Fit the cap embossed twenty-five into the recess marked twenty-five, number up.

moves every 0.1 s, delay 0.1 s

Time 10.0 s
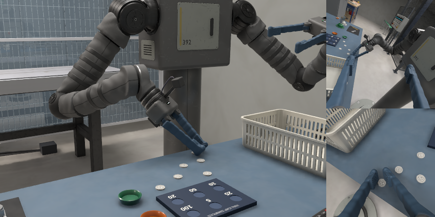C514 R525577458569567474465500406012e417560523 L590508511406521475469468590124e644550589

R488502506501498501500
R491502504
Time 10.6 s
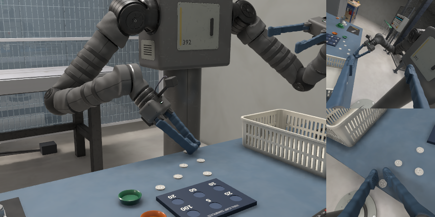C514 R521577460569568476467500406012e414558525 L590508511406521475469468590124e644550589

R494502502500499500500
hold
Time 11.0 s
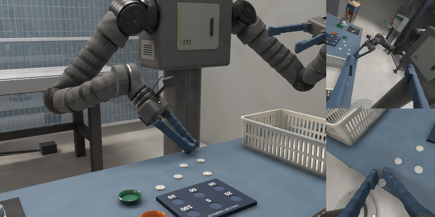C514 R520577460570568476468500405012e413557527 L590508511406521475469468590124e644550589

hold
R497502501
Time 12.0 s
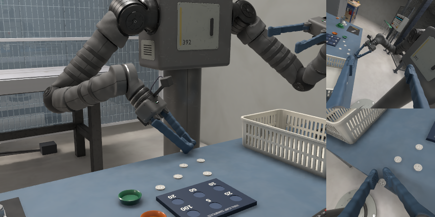C514 R519577461570568476468500405012e412557528 L590508511406521475469468590124e644550589

R502498498
R502497498
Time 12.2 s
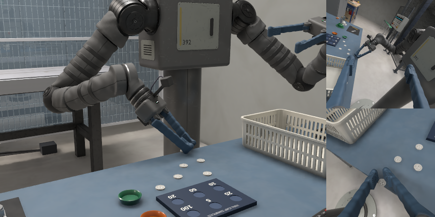C514 R519577461569568476468500405012e412557527 L590508511406521475469468590124e644550589

hold
hold
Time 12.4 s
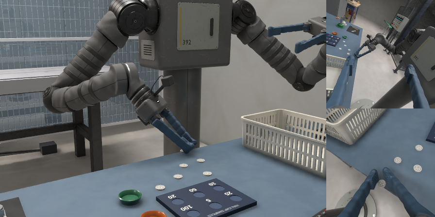C514 R519576460569568476468500405012e412557526 L590507511406521475469468590124e644550589

hold
hold
R500498499497497500504
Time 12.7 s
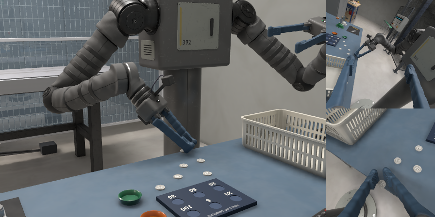C514 R519576460569568476468500405012e412557526 L590507511406521475469468590124e644550589

R500497497494494500500
R498495497489490501500
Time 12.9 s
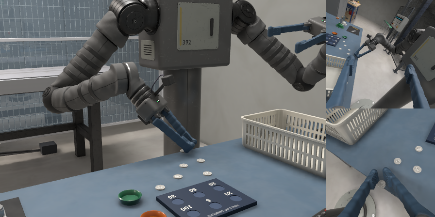C514 R519576460570567476470497405012e412556526 L590508511406521475469468590124e644550589

R497494498486487501500
R495494500483484501500
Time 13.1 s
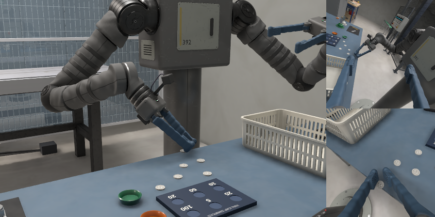C514 R519575460571566476476490403016e410554525 L590508511406521475469468590124e644550589

R494495502482483501500
R493497505481483501500
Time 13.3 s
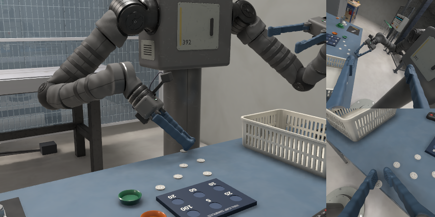C514 R518574460572565476486481403016e407552526 L590508511406521475469468590124e644550589

R493498507481483501500
R493500509481483501500e484485512
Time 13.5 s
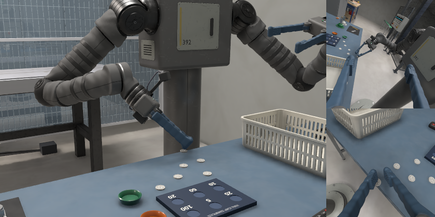C514 R517573461574563477495471405016e405549527 L590507511406521475469468590124e644550589

R493501510481482501500e485484512
R493503512481482501500e485484512
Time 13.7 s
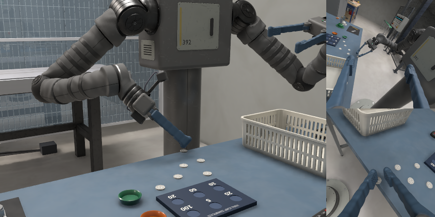C514 R516574462576561477504461408016e402547529 L590507511406521475469468590124e644550589

R494504513481482501500e485482510
R495505512481483501500
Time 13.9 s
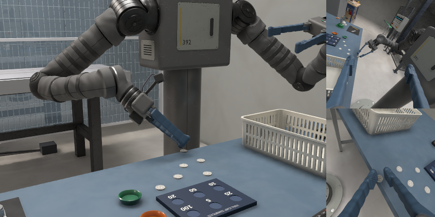C514 R515574464577560479513452414016e400544531 L590507511406521475469468590124e644550589

R495506510482483501500
R496508507482483501500
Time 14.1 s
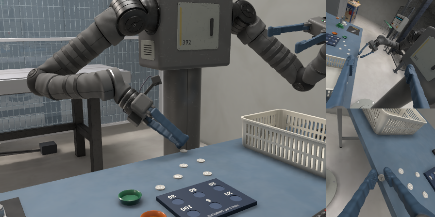C514 R514575466579558480521443421016e398541531 L590508511406521475469468590124e644550589

R498509504482483501500
R500509501481482501500
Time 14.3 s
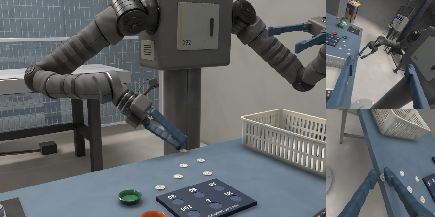C514 R514576467580557482529436429016e396539531 L590508511406521475469468590124e644550589

R502508498482483501500
R504506494487488500500
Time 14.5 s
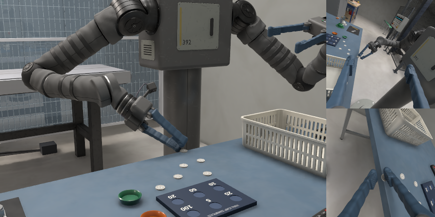C514 R514578467581556484536429439016e395537528 L590508511406521475469468590124e644550589

R506504491492493500500
R506502491
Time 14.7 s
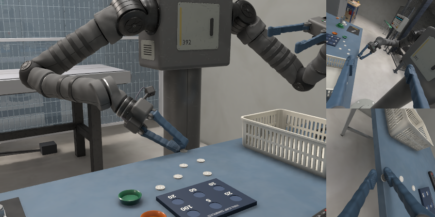C514 R515578466582555485539426445016e395536526 L590508511406521475469468590124e644550589

R505501493
hold
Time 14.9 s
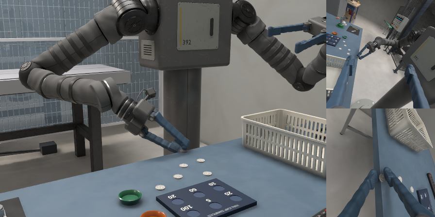C514 R516579464582555485540425446016e395537524 L590508511406521475469468590124e644550589

hold
hold
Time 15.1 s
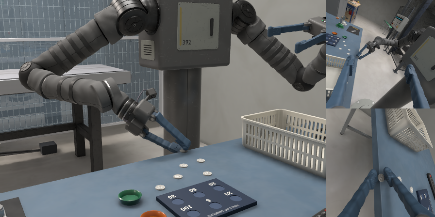C514 R516579464582555485540426446016e395537524 L590507511406521475469468590124e644550589

hold
R501497499500500500484
R500494500
hold
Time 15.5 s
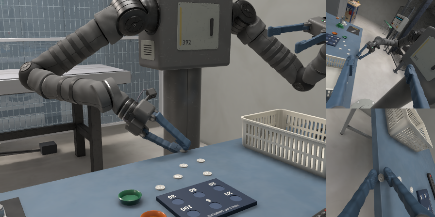C514 R516579464582555485540426446016e395536524 L590507511406521475469468590124e644550589

hold
hold
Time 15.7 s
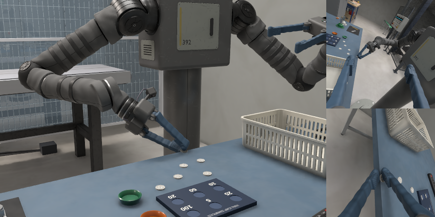C514 R516577465582555485540426446002e395536524 L590507511406521475469468590124e644550589

hold
hold
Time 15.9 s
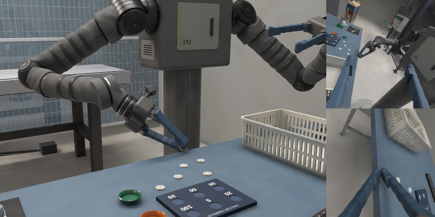C514 R516577465582555485540426446002e395536524 L590507511406521475469468590124e644550589

hold
hold
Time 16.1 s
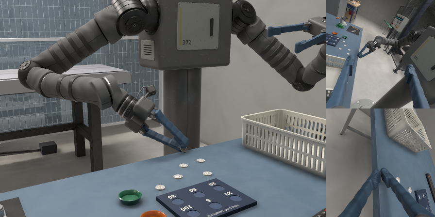C514 R516577465582555485540426446002e395536524 L590507511406521475469468590124e644550589

R501496498
R501489497500501500500
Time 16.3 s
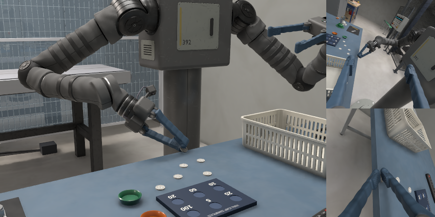C514 R516577465582555485540426446002e395536524 L590507511406521475469468590124e644550589

R503479493502504500500
R505470486505508499500
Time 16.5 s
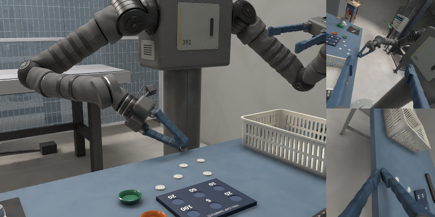C514 R516575464582555485540426446001e395535523 L590508511406521475469468590124e644550589

R510466470508514499500
R515466454510518498500e520515468
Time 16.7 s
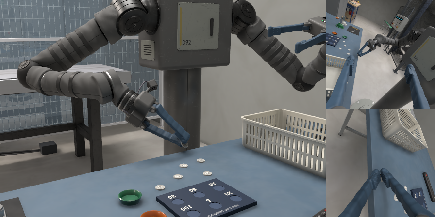C514 R517569460581555482536428441001e396536520 L590507511406521475469468590124e644550589

R519471441511520498500e528519458
R521478434511521498500e535521453
